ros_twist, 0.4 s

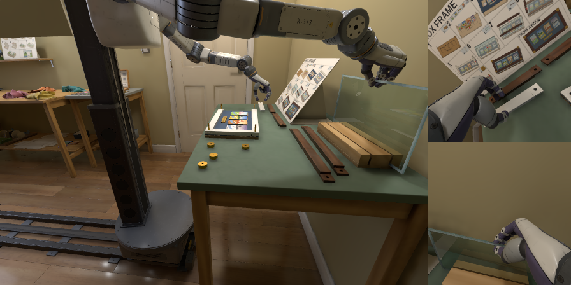R 792 -346 1003, 36 40 -84, 92 -30 26, 0, tips 15 41 123, 23 52 125, 6 53 125, -10 43 56, -22 42 51. L 642 225 856, 0 0 -100, -98 22 0, 32, tips 15 -24 124, 24 -70 126, 6 -70 125, -10 -40 66, -22 -39 60. Base. Camera 299 -889 1078, 5 92 -40, 100 -6 -3

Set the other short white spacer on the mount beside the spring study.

right_twist: {linear: {x: 0.000, y: 0.000, z: 0.000}, angular: {x: 0.00, y: 0.00, z: 0.00}}
right_gripper: {position: 0.000}
right_thumb: {thumb_x: 0.000, thumb_y: 0.000, thumb_z: 0.000}
right_index: {index_x: 0.000, index_y: 0.000, index_z: 0.000}
right_middle: {middle_x: 0.000, middle_y: 0.000, middle_z: 0.000}
right_ring: {ring_x: 0.000, ring_y: 0.000, ring_z: 0.000}
right_little: {little_x: 0.000, little_y: 0.000, little_z: 0.000}
left_twist: {linear: {x: 0.000, y: -0.001, z: -0.069}, angular: {x: 0.02, y: -0.01, z: 0.00}}
left_gripper: {position: 0.032}
left_thumb: {thumb_x: 0.000, thumb_y: 0.000, thumb_z: 0.000}
left_index: {index_x: 0.000, index_y: 0.000, index_z: 0.000}
left_middle: {middle_x: 0.000, middle_y: 0.000, middle_z: 0.000}
left_ring: {ring_x: 0.000, ring_y: 0.000, ring_z: 0.000}
left_little: {little_x: 0.000, little_y: 0.000, little_z: 0.000}
cmd_vel: {linear: {x: 0.000, y: 0.000}, angular: {z: 0.000}}
